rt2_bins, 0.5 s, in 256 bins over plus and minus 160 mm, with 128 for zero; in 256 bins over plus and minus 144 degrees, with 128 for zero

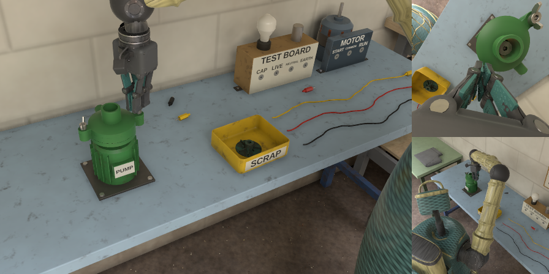R 722 159 972, 0 0 -100, 100 9 0, 3. Camera 108 717 1519, 47 -63 -62, -78 -63 5

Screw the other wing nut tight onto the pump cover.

0 128 128 128 128 128 96 216
